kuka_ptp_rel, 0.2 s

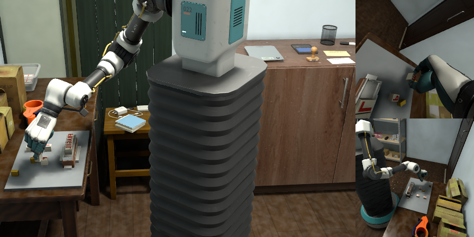R joints -21 37 107 24 -42 -15, 366 -414 841, 14 -31 -94, 91 40 0, 9, tips 15 30 124, 15 63 125, 7 45 63, -10 43 56, -22 42 51. Torso joints 449. Base. Camera 1288 748 1712, -74 -49 -46, -56 83 1

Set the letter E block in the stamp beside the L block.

PTP_REL {A1 -1.08, A2 -6.01, A3 2.78, A4 -15.57, A5 -6.81, A6 16.32}
GRIP(0.0)
SET_thumb({thumb_x 0.1, thumb_y 2.4, thumb_z -1.1})
SET_index({index_x 0.3, index_y -2.1, index_z -0.6})
